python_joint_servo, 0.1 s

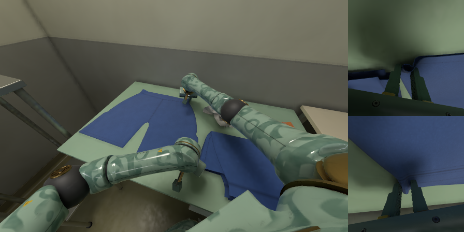R joints 72 25 -45 41 56 -80 64, 720 -396 819, 39 -24 -89, 52 86 0, 19. L joints 70 -10 -92 97 77 -99 70, 321 -187 817, 15 -30 -94, 91 40 2, 19. Torso joints 270. Base. Head -25 45. Camera 168 -34 1308, 64 -30 -71, -42 -91 0
right.servo_j([1.252, 0.438, -0.792, 0.721, 0.969, -1.404, 1.112])
right.gripper.move(0.019)
left.servo_j([1.215, -0.171, -1.609, 1.699, 1.345, -1.722, 1.221])
left.gripper.move(0.019)
torso.move(0.270)
base.move(0.000, 0.000, 0.000)
head.move(-0.435, 0.784)

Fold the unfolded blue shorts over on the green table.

right.servo_j([1.255, 0.435, -0.792, 0.712, 0.968, -1.399, 1.108])
right.gripper.move(0.012)
left.servo_j([1.209, -0.166, -1.606, 1.695, 1.345, -1.710, 1.209])
left.gripper.move(0.012)
